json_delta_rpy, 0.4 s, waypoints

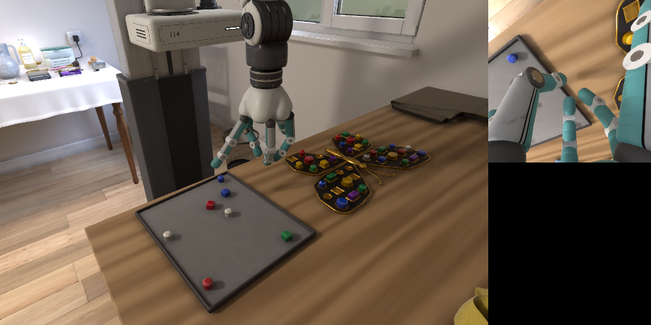R 520 -35 81, 0 1 -100, 99 12 0, 24, tips 0 -20 147, 105 -34 136, 12 16 147, -12 16 147, -106 -34 135. Camera 931 -385 385, -70 50 -52, 59 81 -2

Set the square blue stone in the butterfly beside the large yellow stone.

{"arm": {"position": {"x": -12.1, "y": -79.4, "z": -0.4}, "rotation": {"roll": -0.6, "pitch": 0.2, "yaw": 0.3}, "grip": 0.16, "thumb": {"thumb_x": 0.0, "thumb_y": -0.8, "thumb_z": 0.4}, "index": {"index_x": 4.3, "index_y": -0.9, "index_z": -4.1}, "middle": {"middle_x": 0.0, "middle_y": 0.2, "middle_z": 0.0}, "ring": {"ring_x": -0.3, "ring_y": 0.0, "ring_z": 0.0}, "little": {"little_x": -4.0, "little_y": -2.0, "little_z": -3.0}}}
